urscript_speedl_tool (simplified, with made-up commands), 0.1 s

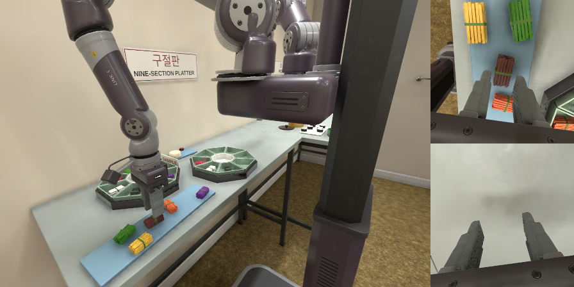R 243 218 1034, 0 100 1, -54 1 -84, 55. L -171 315 418, 0 100 0, -72 0 69, 32. Base. Camera 372, -1 33 94, 100 4 0

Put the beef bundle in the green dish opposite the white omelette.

right: speedl(in_tool([0.000, 0.000, 0.000, 0.00, 0.00, 0.00]), a=5)
right: rq_move(106)
left: speedl(in_tool([-0.018, 0.006, 0.063, 0.00, 0.00, 0.00]), a=5)
left: rq_move(168)
set_base([0.000, 0.000, 0.00])
